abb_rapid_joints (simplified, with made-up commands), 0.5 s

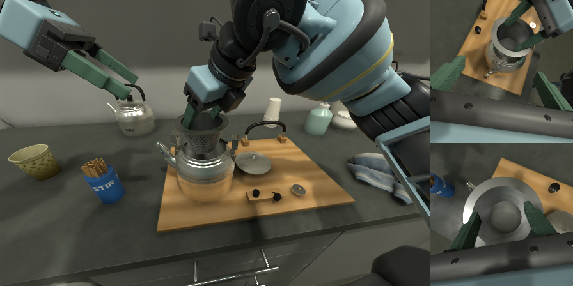R joints 129 32 -66 110 -92 94 49, 473 -71 212, 48 28 -83, 52 -85 1, 70. L joints 139 35 -80 83 -47 77 -27, 491 62 291, 4 -71 -70, -100 -7 0, 110. Torso joints 443. Base. Head -15 34. Camera 179 -23 347, 80 -21 -56, -26 -97 0
T_ROB_R: MoveAbsJ [128.7,31.6,-65.9,110.4,-91.6,93.8,49.1], v10, fine, tool0;
T_ROB_R: g_MoveTo 69.7;
T_ROB_L: MoveAbsJ [139.4,34.5,-79.7,83.4,-47.1,76.8,-27.2], v10, fine, tool0;
T_ROB_L: g_MoveTo 110.0;
Set_torso [442.8];
Set_base [0.0,0.0,0.0];
Set_head [-15.0,34.2];

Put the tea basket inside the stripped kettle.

T_ROB_R: MoveAbsJ [122.8,34.5,-68.4,117.8,-96.9,90.3,52.2], v150, fine, tool0;
T_ROB_R: g_MoveTo 72.2;
Set_head [-15.0,34.0];
